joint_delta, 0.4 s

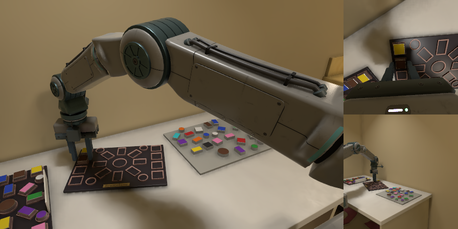R joints -26 70 -4 48 5 63 43, 692 291 31, -1 1 -100, -36 -93 0, 35. Torso joints 538. Base. Camera 31 319 469, 80 -40 -45, -45 -89 -1

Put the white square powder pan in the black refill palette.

R529451517565480484390500 B500500500
